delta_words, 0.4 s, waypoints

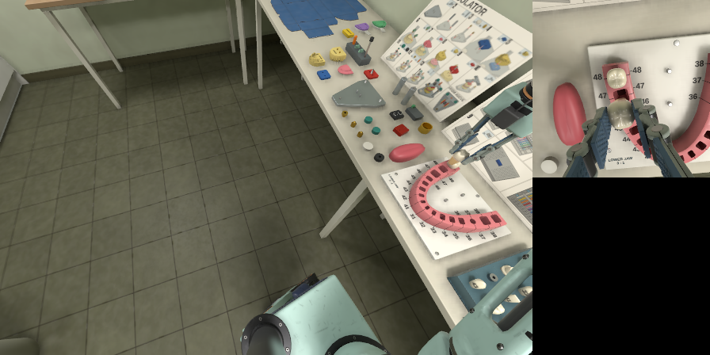R 541 483 351, 0 100 0, 44 0 -90, 29. Base. Camera 614, 0 87 49, 100 0 0

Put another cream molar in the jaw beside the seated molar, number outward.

R down 17 near 1 tipaway 0 close 4 B500500500
